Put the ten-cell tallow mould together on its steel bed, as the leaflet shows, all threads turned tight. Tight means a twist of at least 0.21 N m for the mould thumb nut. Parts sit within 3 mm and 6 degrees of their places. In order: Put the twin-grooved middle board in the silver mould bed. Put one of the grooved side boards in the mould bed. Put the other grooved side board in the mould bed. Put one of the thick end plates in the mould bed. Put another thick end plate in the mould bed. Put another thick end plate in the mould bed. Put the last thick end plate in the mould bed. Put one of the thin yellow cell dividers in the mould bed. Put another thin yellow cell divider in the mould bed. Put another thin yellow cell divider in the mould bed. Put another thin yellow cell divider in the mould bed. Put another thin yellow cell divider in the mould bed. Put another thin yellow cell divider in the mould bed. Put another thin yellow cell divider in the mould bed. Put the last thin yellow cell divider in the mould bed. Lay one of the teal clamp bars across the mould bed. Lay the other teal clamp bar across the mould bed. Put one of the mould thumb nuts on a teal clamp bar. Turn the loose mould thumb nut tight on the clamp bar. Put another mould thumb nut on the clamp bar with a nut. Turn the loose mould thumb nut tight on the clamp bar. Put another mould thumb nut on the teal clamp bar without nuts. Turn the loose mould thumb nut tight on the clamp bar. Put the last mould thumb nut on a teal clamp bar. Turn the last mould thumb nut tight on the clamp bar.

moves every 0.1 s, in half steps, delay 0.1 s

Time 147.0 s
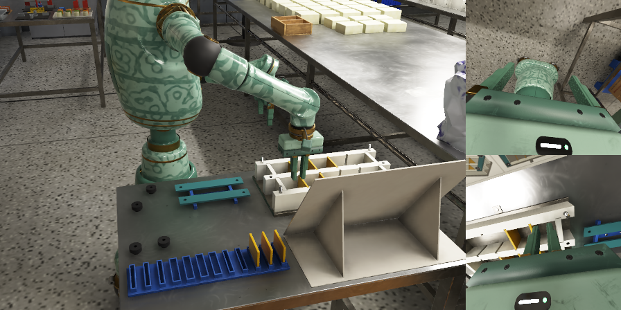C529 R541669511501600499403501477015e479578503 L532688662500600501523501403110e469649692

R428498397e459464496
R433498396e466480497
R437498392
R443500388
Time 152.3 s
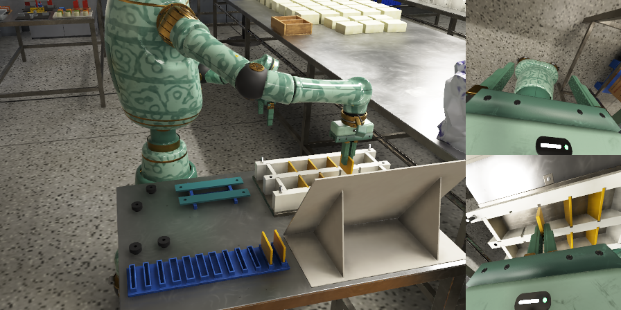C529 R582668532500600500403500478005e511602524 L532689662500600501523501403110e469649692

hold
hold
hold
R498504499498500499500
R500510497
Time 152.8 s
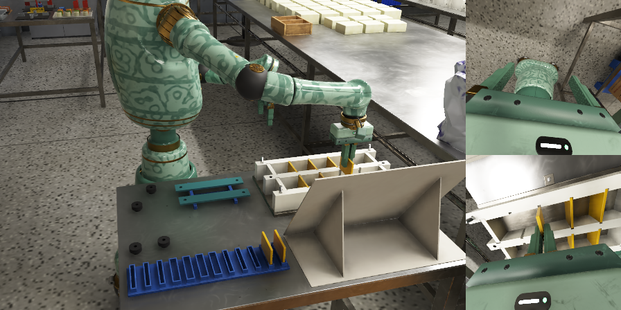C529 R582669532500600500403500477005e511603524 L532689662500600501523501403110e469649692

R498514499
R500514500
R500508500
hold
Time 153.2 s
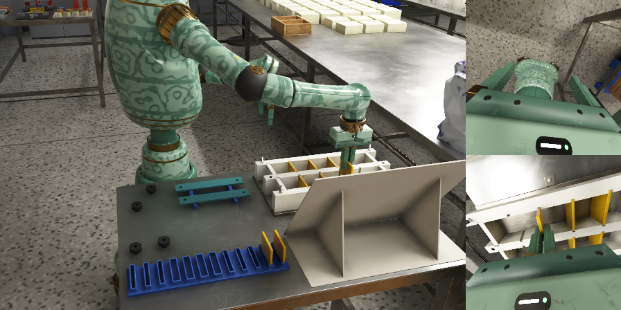C529 R582672531501600499403500477005e511604525 L532689662500600501523501403110e469649692

hold
R497518500
R498536499
R500544500
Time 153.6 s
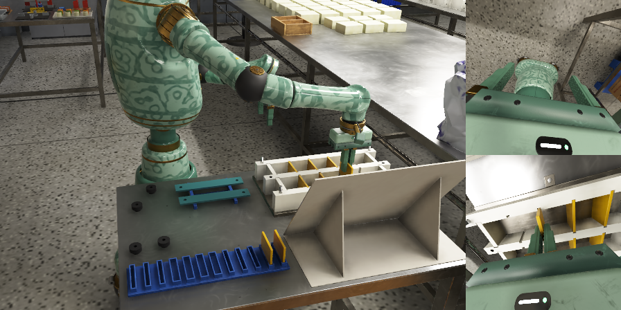C529 R582674531501600499403501477005e511605525 L532688662500600501523501403110e469649692

R500542500
R499534502
R500522500
R500510500
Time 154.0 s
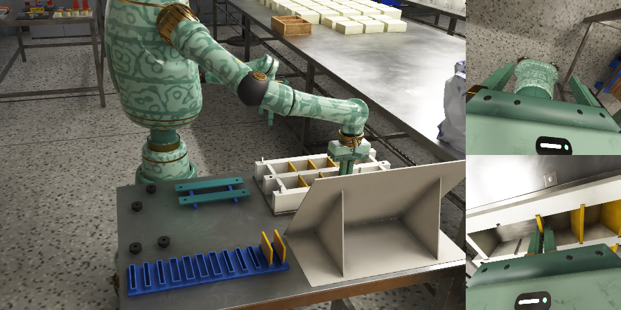C529 R582683531500600499403500477005e512609529 L532689662500600501523501403110e469649692

R498502499500500500510
hold
hold
hold
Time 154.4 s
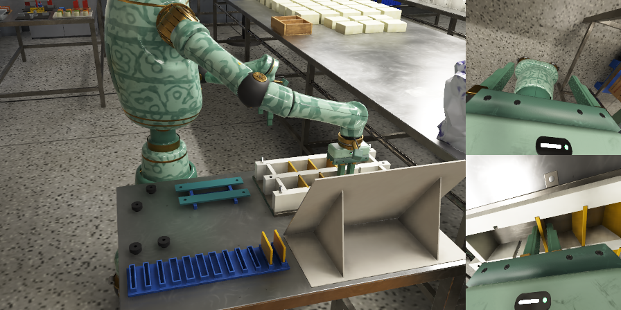C529 R582685531500600499403500477015e512610529 L532689662500600501523501403110e469649692

R499492502
R500472500
R497450497
R488434492
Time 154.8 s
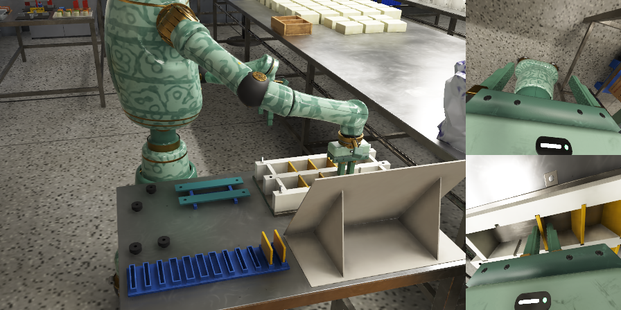C529 R582682531501600499403500477015e512608528 L532689662500600501523501403110e469649692

R476430482
R450452460
R424480441
R408494429
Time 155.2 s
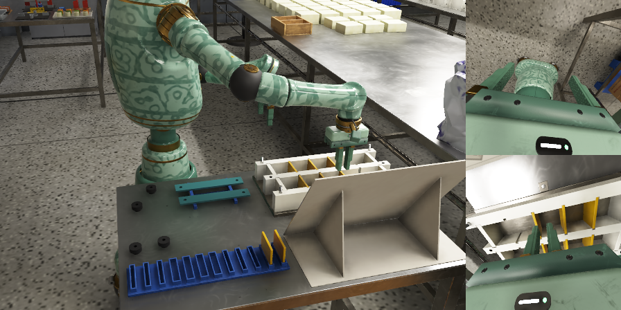C529 R576669527501600498403501477015e505601519 L533689662499600501523501403110e469649692

R400498423
R399500422
R399500422
R399498422
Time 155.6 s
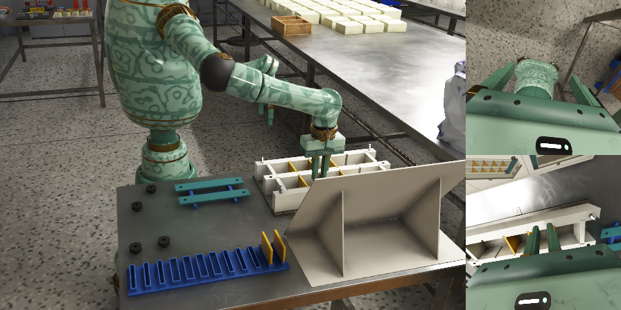C529 R555669510501600498403501477015e487588506 L532689662500600501523501403110e469649692

R399498422
R400498423
R401498421e457446498
R405498417e459462499
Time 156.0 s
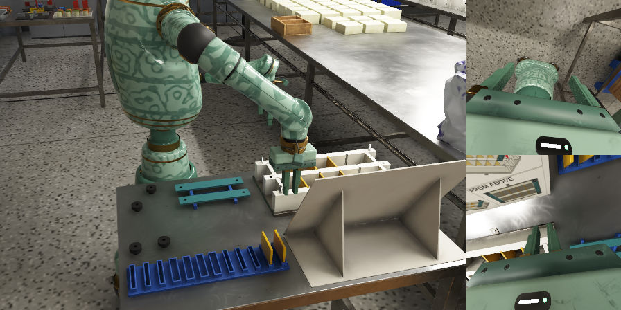C529 R533669493501600499403501477015e476570503 L532689662500600501523501403110e469649692

R415500412e470480498
R449500402
R485500398
R506510413
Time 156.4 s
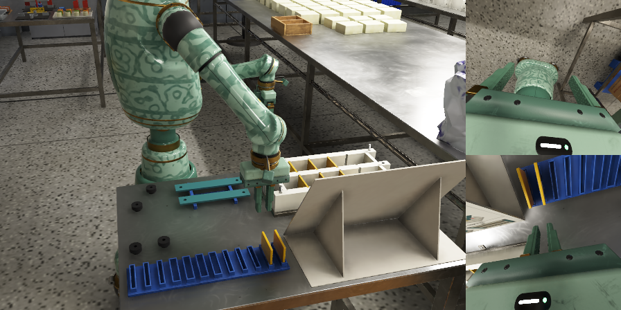C529 R516669473501600499403501477015e470566502 L532688662500600501523501403110e469649692

R513522435
R509528465
R505528488
R503518500
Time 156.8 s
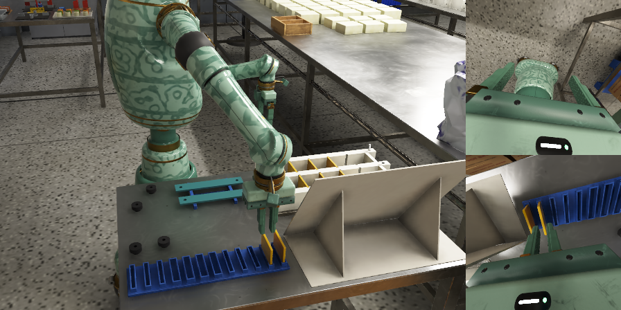C529 R518673458501600499403500477015e476577502 L532689662500600501523501403110e469649692

hold
hold
R500500500
hold
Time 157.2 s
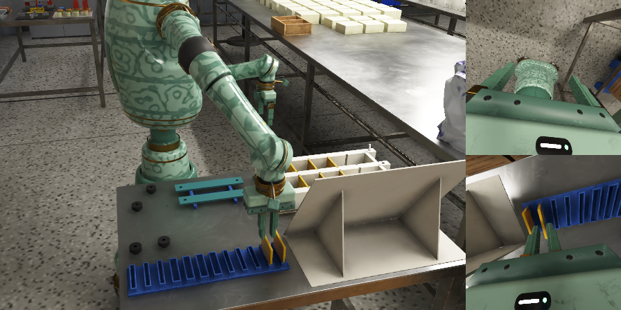C529 R518675458500600499403500477015e477579503 L532688662500600501523501403110e469649692

hold
hold
R499520502
R500540500
R500544500
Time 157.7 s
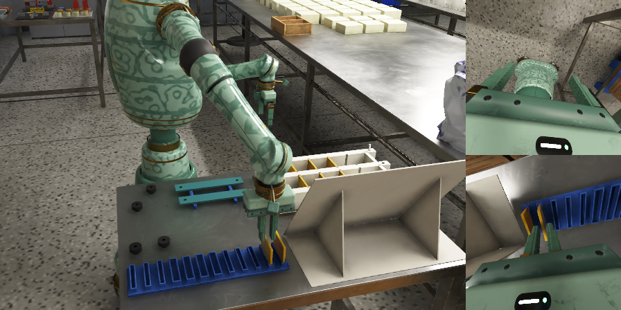C529 R518678458500600499403500477015e478581503 L532688662500600501523501403110e469649692

R500534500
R500518500500498500500
R499506502500498500485
R500500500500500500500
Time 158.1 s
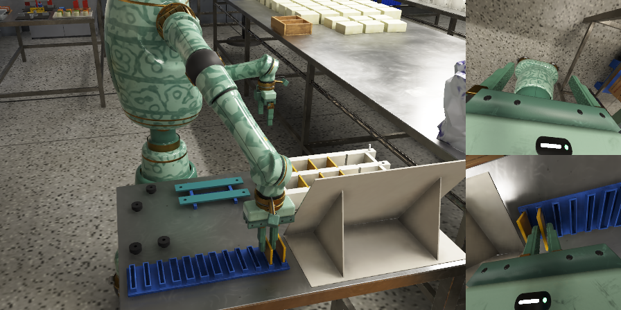C529 R518685458500600499403500476015e481587504 L532688662500600501523501403110e469649692

hold
hold
R499494502
R497474500
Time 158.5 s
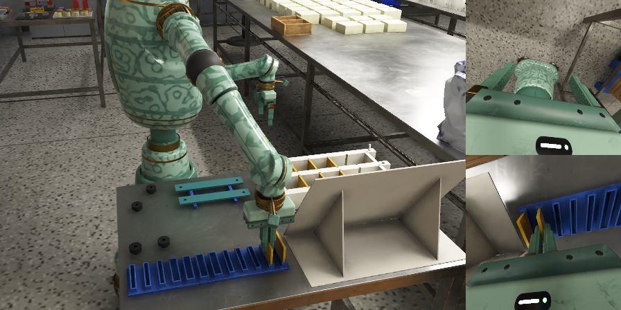C529 R518685458500600499403500477005e481588504 L532689662500600501523501403110e469649692

R496452499
R488432498
R482422500
R486422517
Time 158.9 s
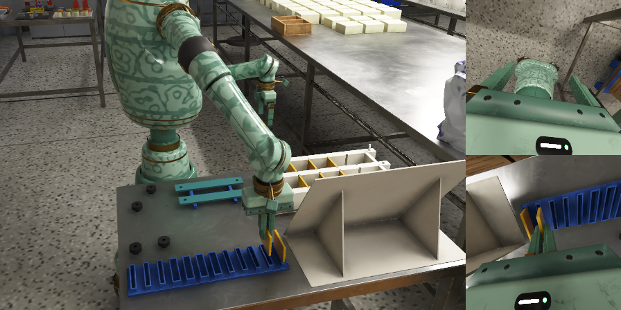C529 R516673457500600499403500476005e477579503 L532689662500600501523501403110e469649692

R498434540
R519460571e473452504
R539486599e486472504
R554498609
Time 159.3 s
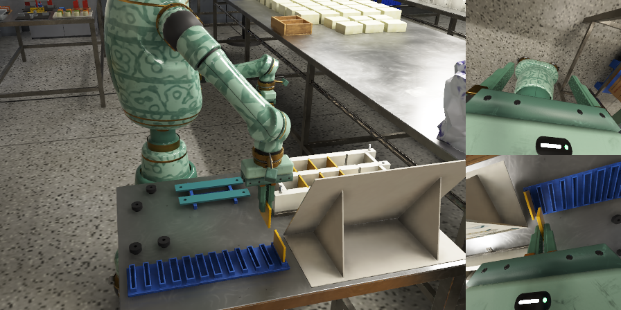C529 R518662469501600499403500476005e470565503 L532689662500600501523501403110e469649692

R561500607
R569500601
R577500594
R581500590
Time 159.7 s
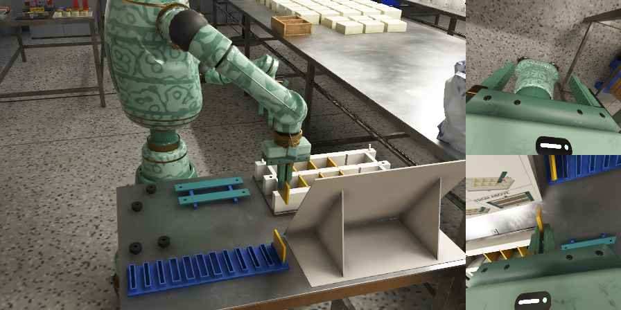C529 R533661492500600499403500476005e473565503 L532688662500600501523501403110e469649692

R582500588
R582500588
R584498590
R584498590
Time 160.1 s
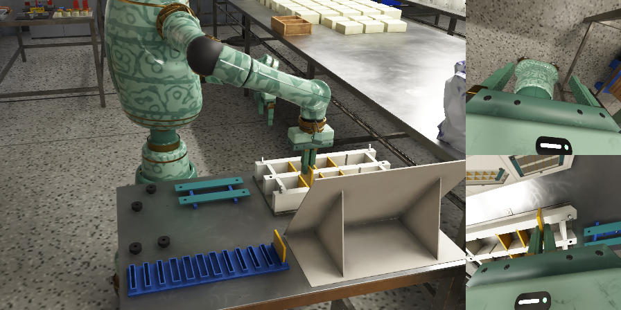C529 R551662512500600499403500477005e482579504 L532688662500600501523501403110e469649692

R582500588e570584541
R582500588e577564552
R584498590
R583498591
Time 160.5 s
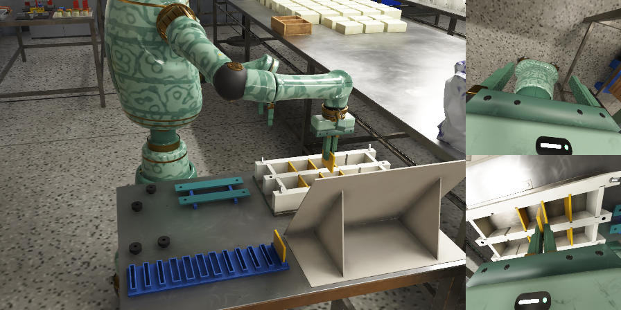C529 R570662532500600500403500477005e497598513 L532688662500600501523501403110e469649692

R580498589
R570500578
R559502566e559498566
R547514550e544498556
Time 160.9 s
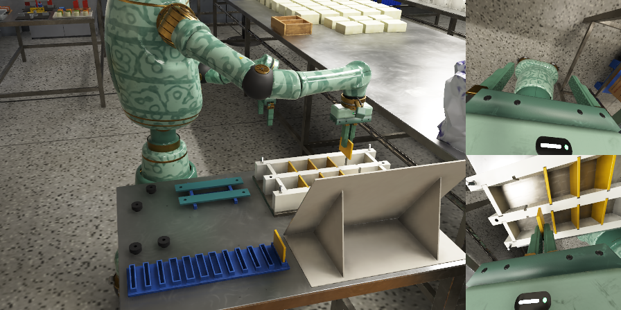C529 R586662550500600500403500477005e515604530 L532689662500600501523501403110e469649692

R534528534
R519536518
R505532504
R498520499
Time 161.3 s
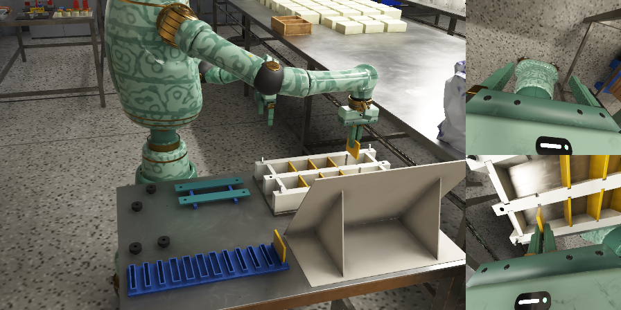C529 R593667557500600500403500477005e523605541 L533689662500600501523501403110e469649692

hold
hold
hold
hold
R500506497
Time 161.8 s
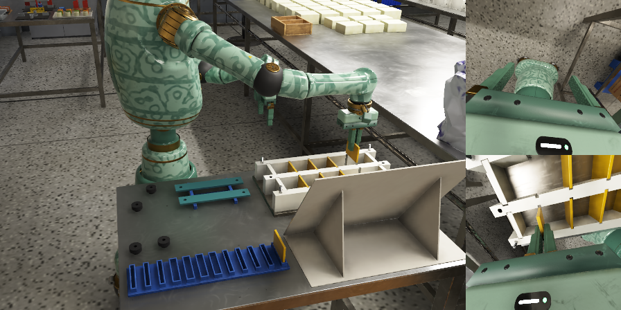C529 R593669557500600500403500477005e523606541 L532689662500600501523501403110e469649692

R500512497
R500516497
R501514498
R500508500
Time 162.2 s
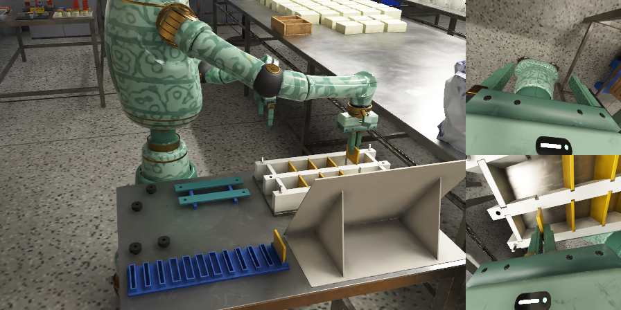C529 R593672556500600500403500477005e523607542 L532689662500600501523501403110e469649692

hold
hold
hold
R498518499
R498536499
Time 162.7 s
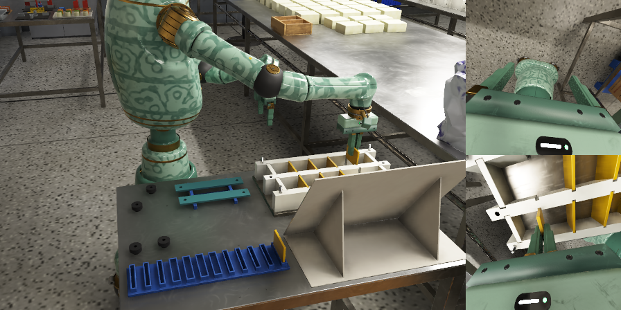C529 R593673557500600500403500477005e523608543 L532689662500600501523501403110e469649692

R499544502
R499542502
R500532500
R500522500
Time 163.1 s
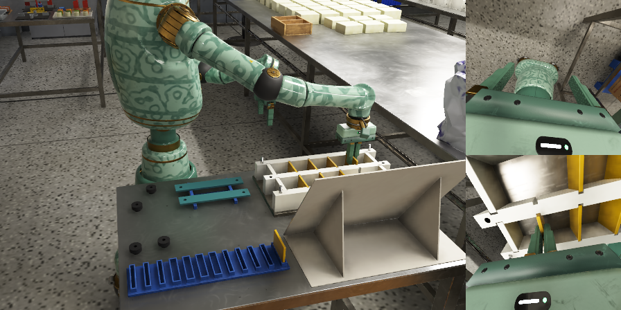C529 R593682556500600500403500477005e523612546 L532689662500600501523501403110e469649692

hold
R499506502500500500510
hold
hold
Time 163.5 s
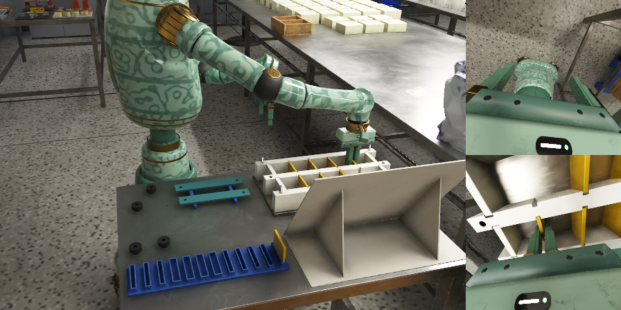C529 R593685556500600499403500477015e523613548 L532688662500600501523501403110e469649692

hold
R498492499
R498474499
R498452499
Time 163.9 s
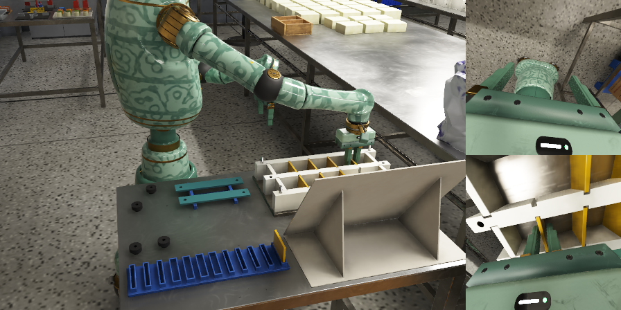C529 R593685556500600499403500477015e523613548 L532689662500600501523501403110e469649692

R490434494
R475428486500502500540
R448448469504514501540
R421478451507528501540
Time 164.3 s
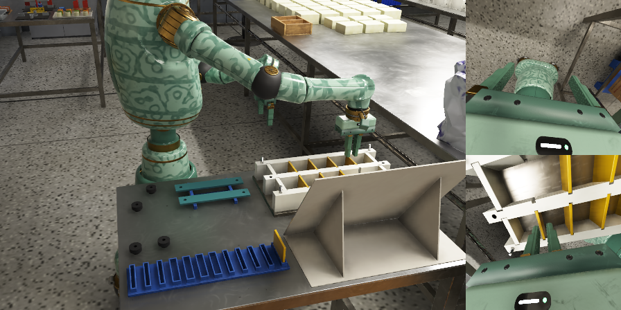C529 R591672555501600499403501477020e520608539 L532689662500600501523501403110e469649692

R403494441509536502535
R396500438512538502500
R394500433512542502500
R395500432510546501500
